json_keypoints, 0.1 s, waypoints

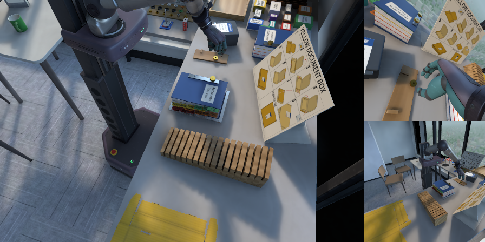R 421 305 75, 0 -1 -100, 100 -2 0, 34, tips 15 22 124, 23 71 125, 6 71 125, -10 40 66, -21 39 59. Base. Camera 708 -597 882, -26 47 -84, 89 45 -2
{"arm": {"points": [420.3, 306.6, 195.4, 393.5, 306.1, 75.3, 447.9, 304.9, 75.5], "thumb": [14.9, 22.0, 124.4], "index": [23.5, 71.3, 125.1], "middle": [6.5, 71.4, 124.8], "ring": [-9.7, 40.2, 65.9], "little": [-21.4, 38.7, 59.4]}, "base": [0.0, 0.0, 0.000]}

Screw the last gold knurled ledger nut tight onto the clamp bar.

{"arm": {"points": [418.3, 308.3, 184.1, 391.5, 306.5, 64.0, 446.4, 309.1, 64.3], "thumb": [14.7, 21.2, 123.6], "index": [23.5, 71.1, 125.1], "middle": [6.5, 71.8, 124.9], "ring": [-9.7, 40.2, 65.5], "little": [-21.1, 39.2, 59.1]}, "base": [0.1, 0.4, 0.000]}
